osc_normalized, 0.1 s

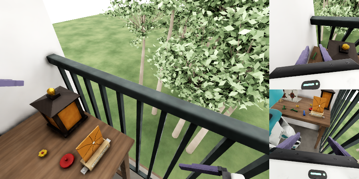R 273 -102 857, 14 81 -57, 99 -17 0, 128. L 453 625 1025, 79 7 -60, 9 -100 0, 46. Base. Head 13 40. Camera 153 19 1345, 75 17 -64, 22 -97 0

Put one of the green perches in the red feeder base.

[0.000, 0.000, 0.000, 0.000, 0.000, 0.000, -1.00, 0.039, 0.027, -0.137, -0.001, -0.004, -0.006, 0.23, 0.000, 0.000, 0.000, 0.000, 0.000]
